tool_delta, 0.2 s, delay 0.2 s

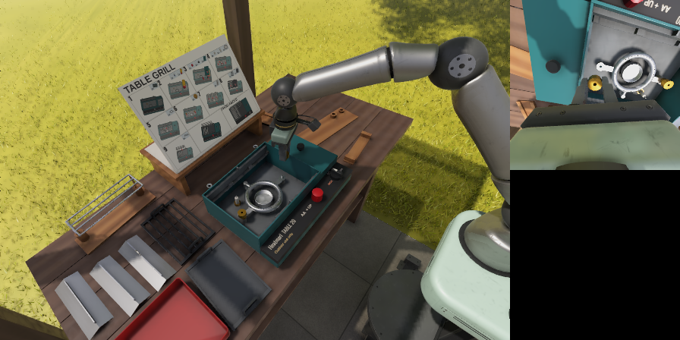R 52 623 617, 0 100 0, -39 0 -92, 25. Base. Camera 775, -5 75 66, 100 7 0

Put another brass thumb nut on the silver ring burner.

R497515554500501494475 B500500500
